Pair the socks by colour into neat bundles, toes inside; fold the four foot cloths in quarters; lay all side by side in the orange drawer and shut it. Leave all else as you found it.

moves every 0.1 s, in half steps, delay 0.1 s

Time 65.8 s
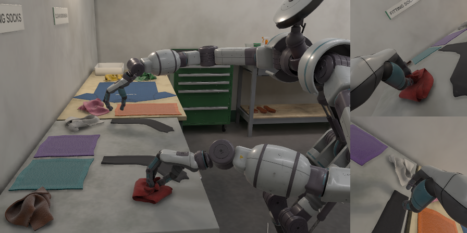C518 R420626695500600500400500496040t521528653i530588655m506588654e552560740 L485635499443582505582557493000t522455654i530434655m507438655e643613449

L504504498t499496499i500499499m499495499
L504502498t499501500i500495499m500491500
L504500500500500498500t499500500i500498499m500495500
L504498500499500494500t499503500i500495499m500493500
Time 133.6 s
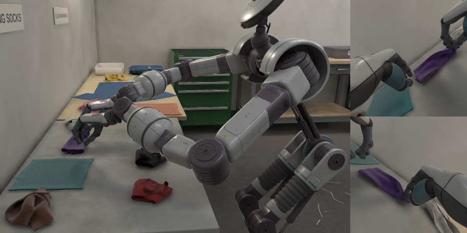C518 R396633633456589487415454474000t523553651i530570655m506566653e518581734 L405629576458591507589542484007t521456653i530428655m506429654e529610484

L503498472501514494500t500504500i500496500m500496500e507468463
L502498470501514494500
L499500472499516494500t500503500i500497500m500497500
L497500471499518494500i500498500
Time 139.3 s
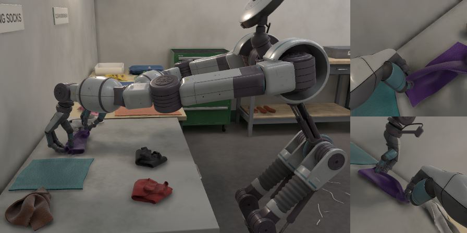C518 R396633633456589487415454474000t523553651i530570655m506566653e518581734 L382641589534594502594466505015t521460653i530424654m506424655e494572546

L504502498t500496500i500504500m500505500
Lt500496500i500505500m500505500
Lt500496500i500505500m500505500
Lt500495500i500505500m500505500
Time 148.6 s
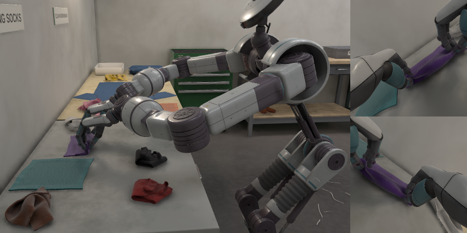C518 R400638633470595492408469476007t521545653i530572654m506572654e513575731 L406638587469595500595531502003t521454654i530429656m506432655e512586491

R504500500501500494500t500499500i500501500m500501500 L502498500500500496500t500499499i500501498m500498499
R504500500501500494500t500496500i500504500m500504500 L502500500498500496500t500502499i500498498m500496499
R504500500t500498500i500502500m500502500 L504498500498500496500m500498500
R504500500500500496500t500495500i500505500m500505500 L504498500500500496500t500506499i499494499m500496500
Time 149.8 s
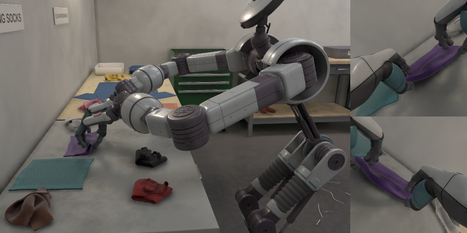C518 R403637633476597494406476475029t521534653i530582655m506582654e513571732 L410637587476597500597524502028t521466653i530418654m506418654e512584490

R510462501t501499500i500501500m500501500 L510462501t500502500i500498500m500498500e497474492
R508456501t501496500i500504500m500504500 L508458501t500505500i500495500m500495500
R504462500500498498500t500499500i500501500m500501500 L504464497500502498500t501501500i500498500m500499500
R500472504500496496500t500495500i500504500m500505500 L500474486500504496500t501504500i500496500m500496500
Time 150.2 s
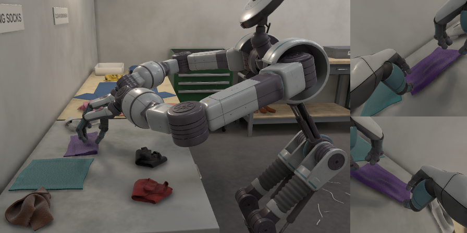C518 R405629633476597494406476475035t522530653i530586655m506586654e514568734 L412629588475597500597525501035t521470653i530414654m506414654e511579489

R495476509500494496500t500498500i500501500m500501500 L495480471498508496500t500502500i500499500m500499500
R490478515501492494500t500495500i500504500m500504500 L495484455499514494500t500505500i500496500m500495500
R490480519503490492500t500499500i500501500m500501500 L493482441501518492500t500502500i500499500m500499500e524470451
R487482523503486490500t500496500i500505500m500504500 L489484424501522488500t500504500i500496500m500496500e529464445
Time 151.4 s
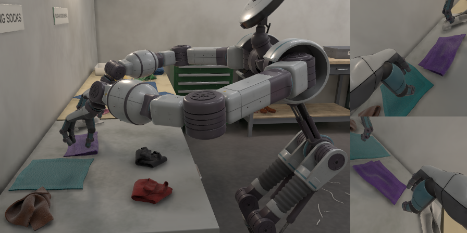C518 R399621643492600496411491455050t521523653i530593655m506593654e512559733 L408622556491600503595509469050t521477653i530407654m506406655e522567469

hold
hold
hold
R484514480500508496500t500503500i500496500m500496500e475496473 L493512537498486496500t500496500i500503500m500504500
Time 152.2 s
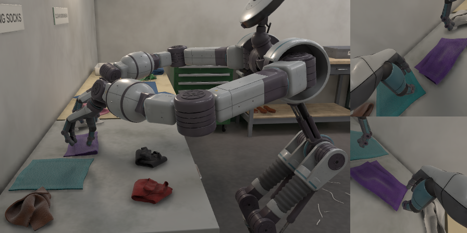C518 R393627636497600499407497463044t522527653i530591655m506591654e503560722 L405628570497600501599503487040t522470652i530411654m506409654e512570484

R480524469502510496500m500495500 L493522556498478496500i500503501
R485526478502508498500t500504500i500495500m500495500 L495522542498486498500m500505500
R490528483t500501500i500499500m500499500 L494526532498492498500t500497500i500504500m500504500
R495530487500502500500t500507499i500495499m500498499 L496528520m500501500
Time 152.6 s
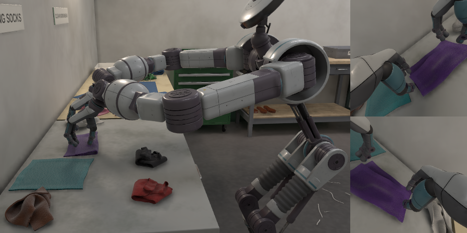C518 R389633630500600500405500470034t522531653i530584655m506585654e498563714 L404633581500600500600500501035t522470653i530414655m506415654e506572495

R499528494t500501500i500499500m500499500e495506491 L499528512500498500500t501491498i500506498m500503499
R500526498t500503500i500497500m500498500 L499528506t500500501i500501500m500501500
R502526496t500507499i500495499m500496500 L499526506t500499500i500501500
R500522496t500499500i500499500m499500500 L501522506t500496500i500504500m500502500
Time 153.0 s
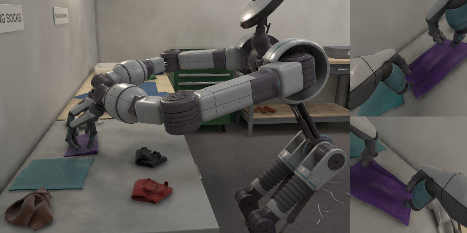C518 R388639628500600500404500471028t522534653i530582654m506583654e497565713 L403639583500600500600500502028t522465653i530418654m506417654e506576497

R500516498i500503500m500501500 L500516504t500501500i500499500m500499500
Ri500504501 L498506504i500498501
R500504500t500496501i500504501 L496502502t499505501
R496504500i500504501 L494502501i500498501m500499501
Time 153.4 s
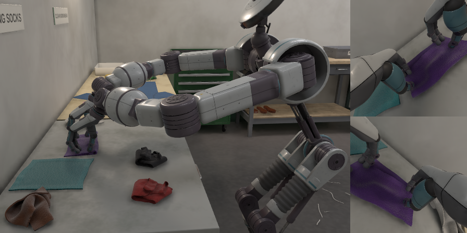C518 R389641628500600500404500470027t522535653i530581654m506583654e497566712 L403641584500600500600500502028t522465653i530417654m506417654e506577498

R494504499m500501501 L490504501t499503501
R492504499t499497501 L486504500
R492504499i500504501 L484504498e495494507
R490504501m500502501 L482504498t500501500
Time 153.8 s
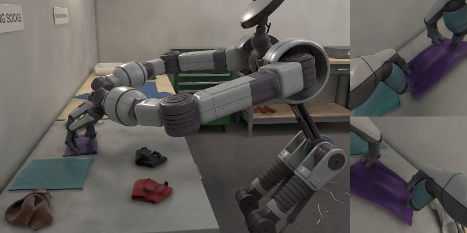C518 R387641628500600500404500470029t521533653i530582654m506582654e497566712 L401641584500600500600500502030t521468654i530417655m506418654e505576500

R488504501t500497500m500503501 L480502498i500498500
R488504501 L478502499m500498501
R488504503i501503500 L474502497t501501500
R485504504 L474502497
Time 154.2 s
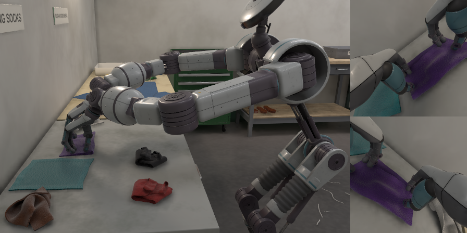C518 R385641628500600500405500470031t521532653i530583655m506583654e496567710 L397641584500600500600500502030t521468653i530417655m506417654e504576503

R485506504 L474504497
L482504498
R496504502 Lt500501500m500498500
Ri500502501
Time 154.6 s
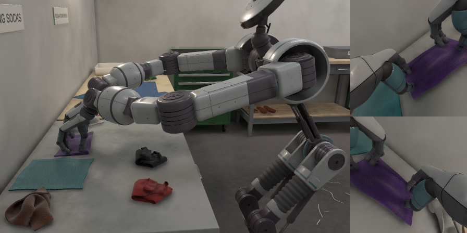C518 R383641628500600500404500470031t521532653i530584654m506583654e495567709 L393641583500600500600500502030t521468653i530417655m506417655e503576505

Rt500499500
Rm499502501 L500500500i501499500m499498501
L502488500499500506500
L504476500501500510500
Ri500502500 L512474501500500514500t501500500e509490473
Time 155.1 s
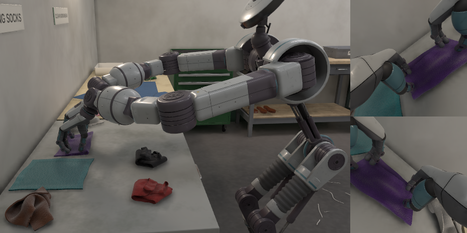C518 R383641628500600500404500470031t521532653i530584655m505584655e495567709 L393639583497600500600503502032t521468653i531416655m505415655e503576503

L520480502500500516500t500499500i499501500m501501499e512492469
Rt499499501i499502500 L534488506500500520500
L545494510499500524500
Rm500502501 L547496510499500522500
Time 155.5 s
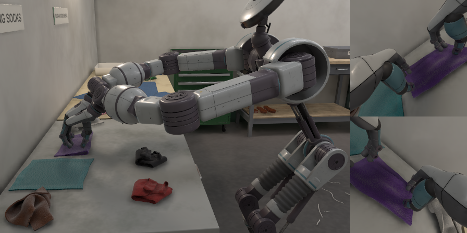C518 R383641628500600500404500470031t521533653i530584655m505584655e495567709 L398635584484599500599516502031t522467653i530417655m506416654e507576495

Ri500501500 L539498507500500516500
Rm501501500 L526510505
L512520501e505506495
Rt500498500i501500501 L504522502e500504502
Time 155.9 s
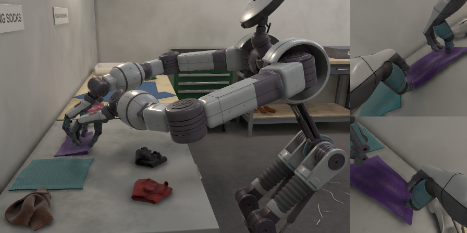C518 R383641628500600500404500470031t521533654i529584654m506584655e495567709 L405636586474597500596526502030t522467653i530417655m506416654e510579491

L500520500e500506502
L500514500
L498506500
Ri500501500 L494502499
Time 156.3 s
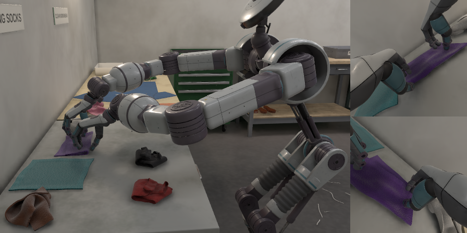C518 R383641628500600500404500470031t521533654i530583655m506584654e495567709 L405639586474597500597526502030t522467653i530417655m506416654e510580491

Rt500499500 L492500499
L490502499
Rm499501501 L488500501
Ri500501500 L486502498
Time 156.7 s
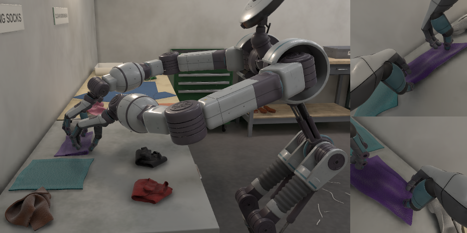C518 R383641628500600500404500470031t521533653i530583655m506584654e495567709 L404639585474597500597526502030t522467653i530417655m506416654e510580492

L482500498
L480502498
Rm500501500 L478500497
Ri500501500 L476502495
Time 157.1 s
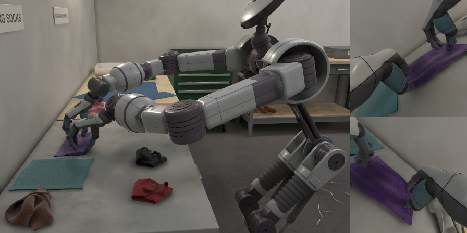C518 R383641628500600500404500470031t521533653i530583655m505584655e495567709 L400639585474597500597526502030t522467653i530417655m506416654e509581494

L474500497e493492511
L470502498e492492513
L470500498e492494513
Rt500499499 L480500498
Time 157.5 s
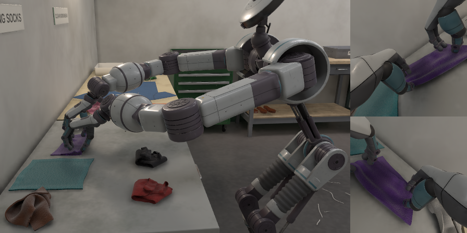C518 R383641628500600500404500470031t521533653i530583655m506584655e495567709 L394640584475597500597525502030t521467653i530417655m506416654e507579497

hold
L500500500
Rt500499500m501500500
R500502500t500498500i500500499 L500500500t500502500i500498500m500498500
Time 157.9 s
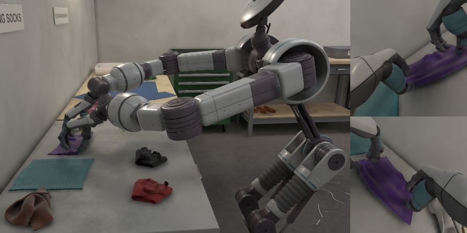C518 R383641628500600500404500470031t521532652i530583655m506584654e495567709 L392639584474597500597526502030t521467653i530417655m506416654e507579497

R502488500t500498501m500501500 L502490500
R506472501t500497501i500502500m500502500e503482508 L506480501
R512466503500502502500t500497501i500505501m500504500e504476515 L508478501500502500500t500503500i500497500m500497500
R517472506498502504500i500504501m500503500 L508482501t500502500i500498500m500499500
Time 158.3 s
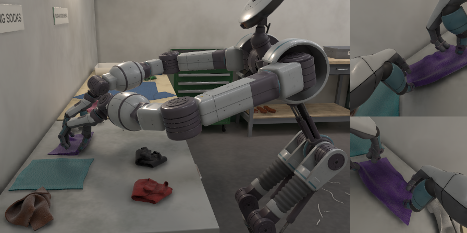C518 R384637628499600500404499471035t521530653i530584654m506585654e496564711 L393637584474597500597526502034t521469653i530415655m506414654e507578496

R527482511497504510500t500497500i500504500m500504500 L506486503500502496500t500504500i500496500m500496500
R537484515496506518500t500499500i500501500m500501500 L503486504501502494500t500502500i500499500m500499500
R548490518493508523500t500496500i500503500m500504500 L502488504499504494500t500504500i500496500m500496500
R552494520493508525500 L503490504499504494500
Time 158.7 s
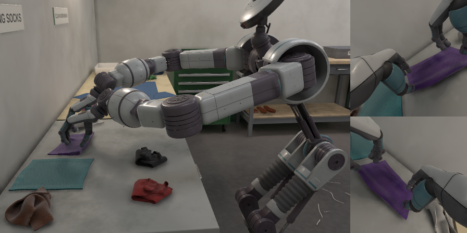C518 R390633631489599498404489474041t521528653i530589655m506589654e503565722 L394634585477597500597523500041t521473653i530412655m506411654e507576496

R537498513496506516500
Ri500501500 L500498500500502498500
R498502498500500500500
hold
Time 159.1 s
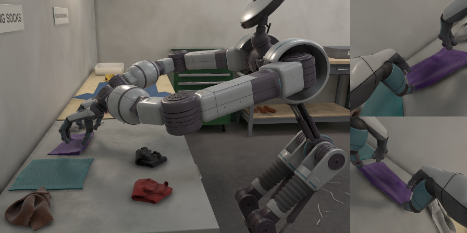C518 R396632633480598495405479478046t521525653i530591655m506592654e507567727 L395632585479598500598521498046t521475653i530409655m506409654e506575496

hold
hold
hold
R502500500
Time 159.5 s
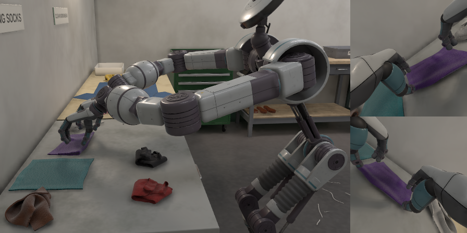C518 R396632633480598495405479478046t521525653i530591655m506592654e507567727 L395632585479598500598521498046t521475653i530409655m506409654e506575496

L500502500
hold
R500498502 L502500502
hold
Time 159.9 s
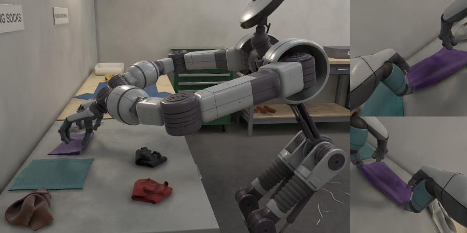C518 R396632633480598495405479478046t521525653i530591655m506592654e508567727 L395632585479598500598521498046t521475653i530409655m506409654e506575496

hold
R502518496501504490500t500501500i500499500m500498500 L498516504499500490500t500499500i500502500m500501500
R504532497504510480500t500502500i500498500e477492473 L497532508500502480500t500498500
R502536496504510480500t501504500m500499500 L497536508500502480500t500496500i500501500
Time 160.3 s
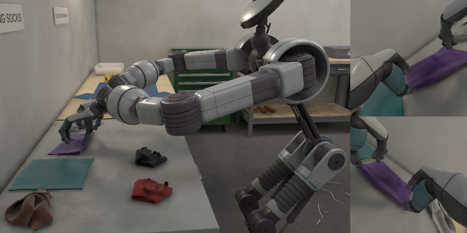C518 R397635633484599496403484480045t521525653i530591655m506591654e506566725 L395635586484599500599516498045t521475653i530410655m506409654e505575499

R500528498504508486500t501507499i500496499m500499499 L498528504500502486500t501493499i500503500m500501500e492496519
R502522498501504492500t500501500i500499500m500499500 L500520502t500499500i500501500m500500501
R500514500t500498500i500501500 L500514502t500502500m500501500
R498512500 L500514500i500499500
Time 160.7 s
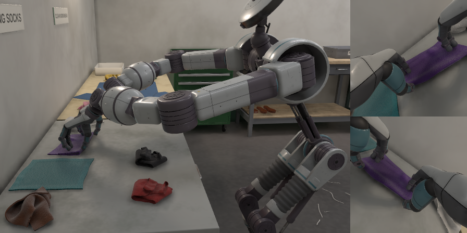C518 R397640632493600499401493484039t522529653i530588654m506589654e503567722 L395640587493600500600507497039t522470653i530412655m506410655e504575502

R496510500t500499500i500501500 L496508500500500500500m500502500
R496506500 L496504500
Rt500501500i500499500m500499500 L496502500t500499500i500501500
R496502500t500502500m499500500 L496502500t500498500
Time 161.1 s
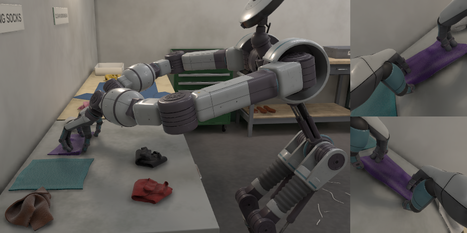C518 R396642632493600499401493484041t521527653i530589654m506588654e503567721 L394642587493600500600507497041t521473653i530411654m506412654e504576502

Rt500506499i500497500m500499500 L496502500t501492499i500505499m500502499
R494502499t500502500i500498500m500498500 L494502499t501484497i500510498m500505499
R494502499t500504500i500496500m500496500 L494502499t502476494i500515496m500508498
R494502499i500496501 L494502499i500513497m500508498
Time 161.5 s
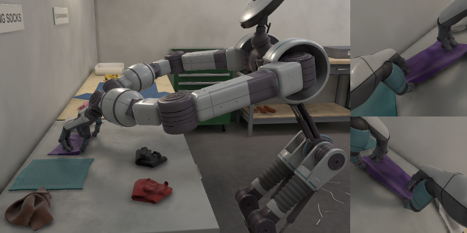C518 R396642632493600499401493484035t522531653i530586654m506586654e503568720 L394642587493600500600507497025t522462651i530419653m506416653e504576503

Rt500503500i500496500m500497501 L496500500t501486496i500510498m500507499
R496502500t500503500i500495500m500497501 L496500500i500507499
R496502500t500505501i500494500m500495501 L496502502t500491498i500507499m500505500
R496502500t500508500m500495500 L494502501t500490497i500509498m500505499
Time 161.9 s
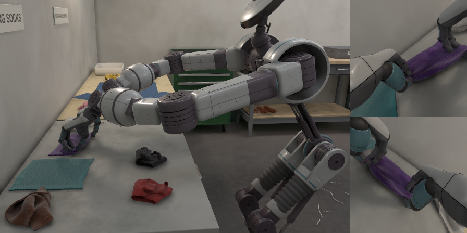C518 R395641632493600499401493484027t522534653i530581655m506582654e502568720 L393641587493600500600507497006t523451649i530426652m506423652e503576503

R494502499t500505500i500494500m500495500 Lt500489496i500509497m500505499
Rt499506500i500493500m500495500 L496504500t500488496i499510497m500505499
R496502500m500495500 L496504500
Rt499505500m500495500 Lt500487496i500510497
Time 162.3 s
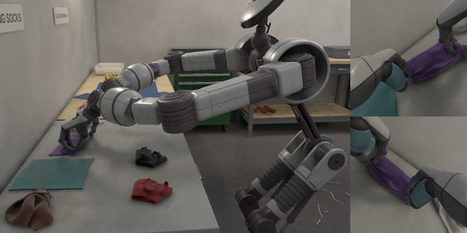C518 R394641632493600499402493484014t522540654i530574655m506576655e502568719 L392641587493600501600507497003t523451650i529428652m506427652e503576504

Rt500508498i500493498m500497499 Li500511497m500504500
Rt501517495i500487496m500494498 Lt501486495m500504499
R498504502t502524491i499482493m500492496 L498504500t501485495i500512496m500505499
Rt502523491i499484494m501492497 Li500513496
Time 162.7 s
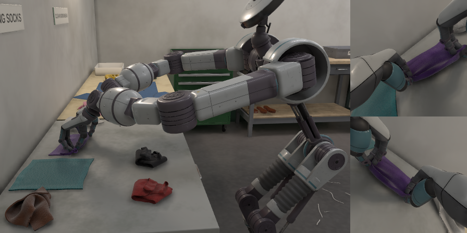C518 R394641632493600499402493484004t523546653i530569655m506571654e502568719 L392641587493600501600507497002t523451650i530428653m506428653e503576504

L498504502
Lt501484494m500505498
Rt502522491i500483493m500495498 L498506500i499513495
Lt501483493
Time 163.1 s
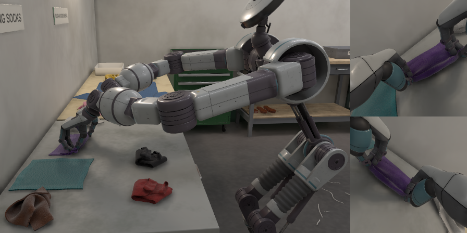C518 R394641632493600499401493484002t523547653i531569655m506569653e502568719 L391641587493600501600507497001t523451651i530429654m505430652e503576504

Rt501523491
hold
Lt501483494
Rm500494498
Li500514495m501505499
Lt501482493
R498500500t501521492i498484494m500495498 L498502500t501484494i500513495
R496488500t501519493i498486495m500496498 L496490500t500485495i499512496
R494476499t501517494i499487495 L494478499t500487496i499511497m500503499
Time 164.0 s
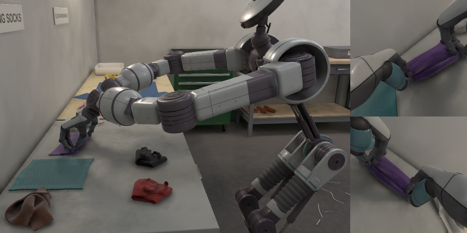C518 R393640632493600499401493484001t522547653i530568655m506568653e502567719 L391640587493600500600507497001t523451651i530429654m506431653e503575504

R492468499m501497499 L492470499t500488496i500510497
R492468499t501516495i500488496 L492468499e494474501
R492470499t501515495 L490470499t500488496e494476503
R490472499i499489496m500497499 L486472498
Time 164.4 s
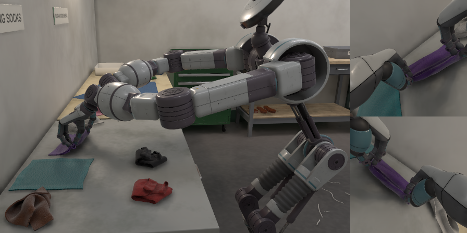C518 R392634632493600499401493484002t523546653i531568655m506568654e501565719 L389634587493600500600507497001t523451652i530429654m506430653e502571505

R486474498e493482493 L482476500t500489497
R482474500 L478476499
R478474499 L474478499
R476476501t500515495 L470478500m500504499
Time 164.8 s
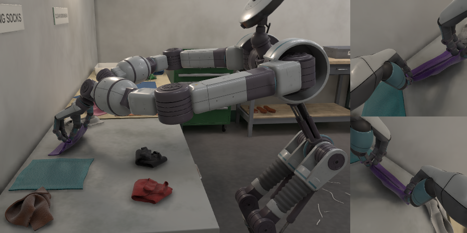C518 R388628631493600499401493484002t522546653i530568655m506568654e500562717 L385629587493600500600507497001t523451652i530429654m506430653e500569508

R476480501 L468482500
R477484503 L472486501
R486494502 L478496499
R492504501 L484506500t500489496
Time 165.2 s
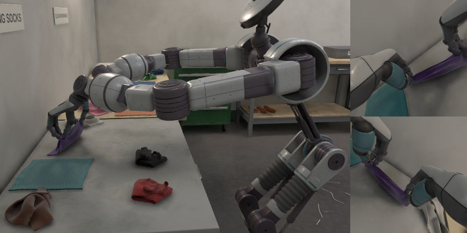C518 R383625632493600499401493484002t522546653i530568655m506568654e498561715 L379626587493600501600507497001t523451652i530429654m506431654e498568513

R496520502 L488520501
R498534502 L492530499
R500538502 L496532500
R504532500500500502500e504508502 L502528500500500502500e502508498
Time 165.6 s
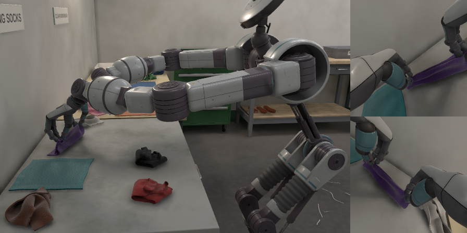C518 R383631632493600499401493484002t522546653i530568655m506568654e498564714 L377631587493600500600507497001t523451652i530429654m506431654e498571515

R512526501499500506500 L508526499499500506500
R520524502499500508500 L514526500499500508500
R526528501499500508500 L520526500501500508500
R526524501499500508500 L518522498501500508500
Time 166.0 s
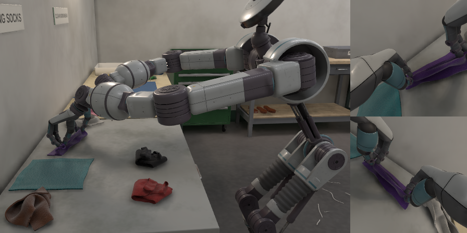C518 R386636632488599498402488484002t522546653i530568655m506568654e500566717 L379636587488599500599512497000t523451652i530429654m506431654e500573512

R516516502 L512516497
hold
hold
hold
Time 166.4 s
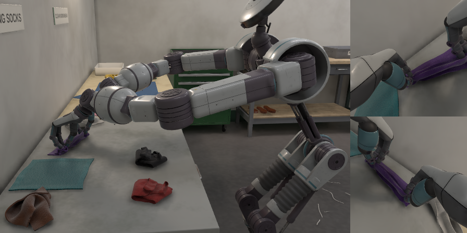C518 R388638632486599498402486485002t522547653i530568655m506568654e502568719 L381638587486599501599514496000t523451652i530429654m506431654e501575509

R496486500 L496490498
R492472499500500498500 L494476497
R488464499 L492470497500500498500
R488468499500500498500e491478493 L490470499e493476505
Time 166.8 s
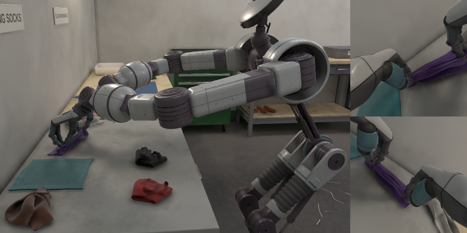C518 R387633632487599498402487485002t522547653i530568655m506568654e501566718 L380634587487599501599513496000t523451652i530429654m506431654e500573510

R486470498 L488470499498500498500
R486470498 L488470499
R484474498 L488474499
R482472500 L486474500
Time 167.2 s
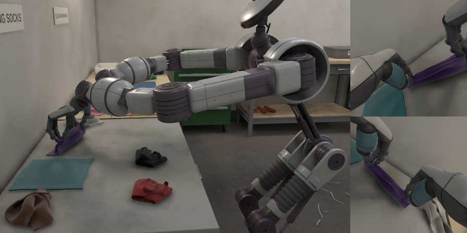C518 R384627632488599498402487484002t522547653i530568655m506568654e499563717 L378628586488599500599512496000t523451652i530429654m506431654e499569511

R480472500 L484476500
R478476499 L482478500
R476478501 L482478502
R474480501 L480480502500500502500
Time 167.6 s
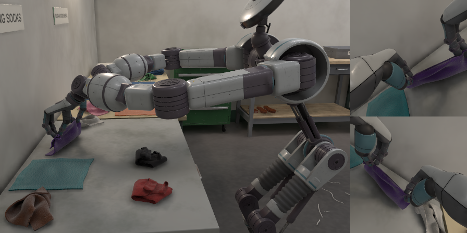C518 R379622631488599498402487484002t522547653i530568655m506568654e497561714 L374623586488599500599512496000t523451652i530429654m506431654e498567514

R472478501500500502500 L477480503
R472480501e490488485 L478482501502500502500
R482488500500500502500 L486488502
R494496499 L496496500500500502500
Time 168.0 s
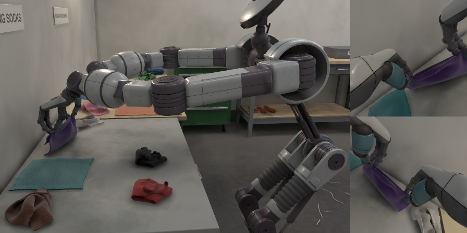C518 R374618632487599497402487484002t522547653i530568655m506568654e495559711 L369620587487599501599513496000t523451652i530429654m506431654e497565518

hold
hold
hold
hold
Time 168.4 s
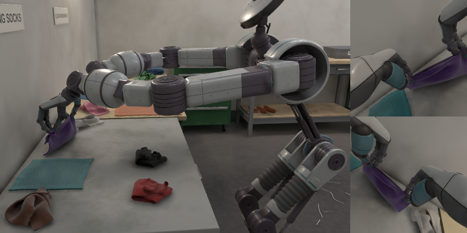C518 R374618632487599497402486485002t522547653i530568655m506568654e495559711 L370619587486599501599514496000t523451652i530429654m506431654e497565518

hold
hold
hold
hold
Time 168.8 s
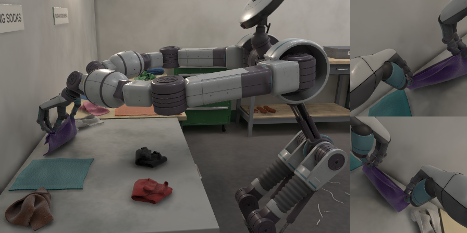C518 R374618632486599497402486485002t522547653i530568655m506568654e495559711 L370619587486599501599514496000t523451652i530429654m506431654e497565518

hold
hold
hold
hold
